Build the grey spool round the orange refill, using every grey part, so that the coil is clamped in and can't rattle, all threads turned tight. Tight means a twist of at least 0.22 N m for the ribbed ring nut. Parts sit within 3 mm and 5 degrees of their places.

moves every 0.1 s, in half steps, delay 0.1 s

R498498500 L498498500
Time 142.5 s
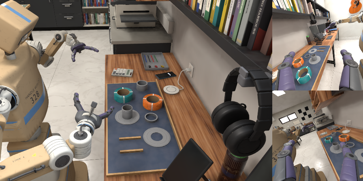C533 R457634431502507600592539496126t500426646i500574647e398630337 L424640556554507416417518448126t500575646i500426647e343669603

B502497498
B506489492
B511477484
B516467477
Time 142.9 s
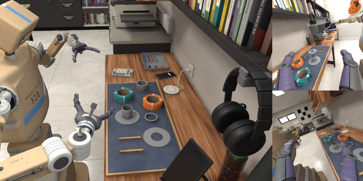C533 R459633425504507600592539493126t500426646i500574647e398630331 L429640551552507415415517450126t500575646i500426647e350669599

B521457471
B524450466
B526445462
B527442460
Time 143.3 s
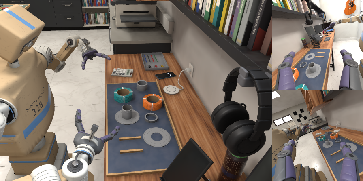C533 R466634395514507599591539484126t500426646i500574647e396630309 L449640523543507410411517459126t500575646i500426647e375669580

B528442460
B527445461
B523451466
B521457470
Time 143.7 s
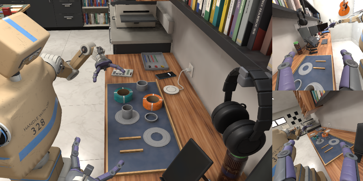C533 R470634360525507597588539474126t500426646i500574647e391630283 L468640490533507406407517469126t500575646i500426647e400669555

B517466476
B511477484
B506488492
hold
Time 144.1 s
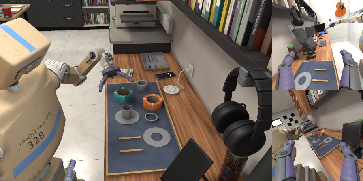C533 R471634344530507595587539470126t500426646i500574647e387630272 L475640474528507404405518474126t500575646i500426647e411669543

hold
hold
hold
R498496499
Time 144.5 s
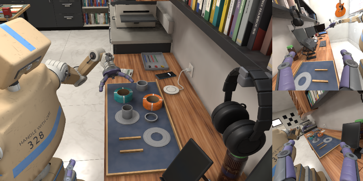C533 R471634345530507595587539470126t500426646i500574647e388630272 L475640475528507404405518474126t500575646i500426647e411669543

R496490501e502496501 L498490501e500492500
R497478503e502486501 L497480503e500482500
R498468501e504476501 L496468501e500470500
R498460501e504468501 L498458501e500460500
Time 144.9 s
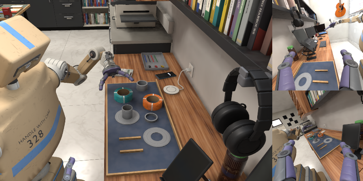C533 R471629345530507595587539470126t500426646i500574647e388627272 L475636475528507404405518474126t500575646i500426647e411665543

R498452501e502462501 L498452501e502454501
R498442501e504460501 L498444501e505452503
R498444501e504462501 L498444501e505452503
R498452501e502462501 L498452501e502456501
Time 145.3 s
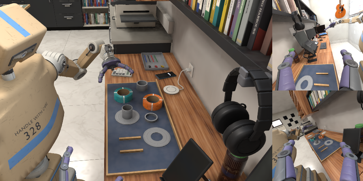C533 R471618345530507595587539470126t500426646i500574647e388619272 L475625475528507404405517474126t500575646i500426647e412655543

R498460501e502464501 L498460501e500460500
R498458501e502464501 L498458501e500460500
R498460501e502464501 L496460501e500460500
R496458501e502462501 L496456501e500458500
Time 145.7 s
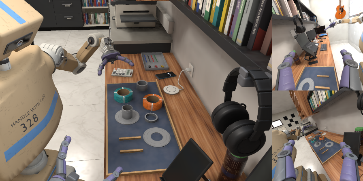C533 R471610345530507595587539470126t500426646i500574647e388610272 L475617475528507404405518474126t500575646i500426647e412646543

R496456501e502462501 L498456499e500458500
R498458499e502462501 L498458499e500458500
R498458499e502462501 L498458501e500458500
R498454501e502462501 L498454501e502456501
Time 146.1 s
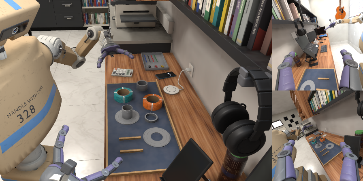C533 R471601345530507595587539470126t500426646i500574647e388602272 L475608475528507404405517474126t500575646i500426647e412637543

R498454501e502462501 L498454501e502456501
R496460501e502464501 L496460501e500460500
R496458501e502462501 L496458501e500460500
R498458501e504464501 L498458501e500460500
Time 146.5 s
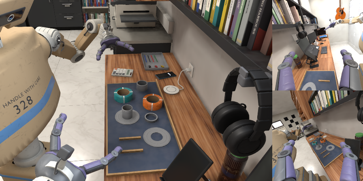C533 R471592345530507595587539470126t500426646i500574647e388593273 L475599475528507404405517474126t500575646i500426647e412628543

R498456501e504464501 L498458501e502458499
R498458501e502462501 L498458501e500458500
R498464501e502462501 L498462501e498460499
R498474501e502470501 L498474501e497468497
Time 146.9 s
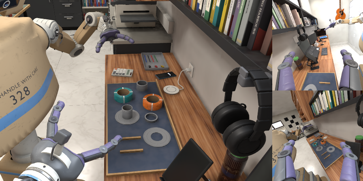C533 R471583345530507595587539470126t500426646i500574647e388585273 L475590475528507404405518474126t500575646i500426647e412619543

R496486501 L498486501e498484499
hold
hold
hold
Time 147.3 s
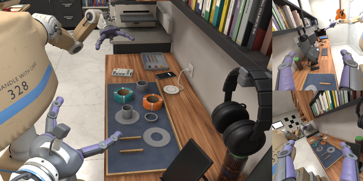C533 R471582345530507595587539470126t500426646i500574647e388583273 L475589475528507404405518474126t500575646i500426647e411617543

R498496499
hold
L500498500
L514496504497492497500
L541492511493482491500
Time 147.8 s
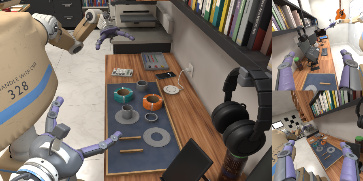C533 R471582345530507595587539470126t500426646i500574647e388583273 L476589475528507404405518473126t500575646i500426647e411618543

L573490523490468488500e500510492
L603490540488454487500e497512490
L626496562486440485500e497522482
L639508590485426490500e497530476
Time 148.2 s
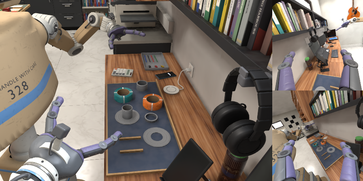C533 R471582345530507595587539470126t500426646i500574647e388583273 L495587482552497415417522448126t500575646i500426647e411620540

L642528620485414498500e496532472
L633556650486406508500e498534469
L609590665487404520500e497536466
L576626682486400531500e497540459
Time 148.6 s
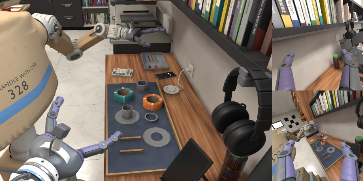C533 R471582345530507595587539470126t500426646i500574647e388583273 L526596510592492461463515408126t500575646i500426647e411627535

L532650717481390536500e500550442
L477674743475386538500e506562419
L428698718471396544500e515562404
L397718651466414549500e521552403
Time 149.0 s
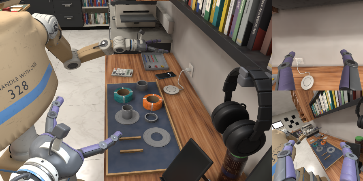C533 R471582345530507595587539470126t500426646i500574647e388583273 L530631558592517535535500406126t500575646i500426647e411638520

L391706576464434550500e521538413
L403672523469454544500e520526430
L424628496474470534500e517516450
L452576493483482521500e513506471
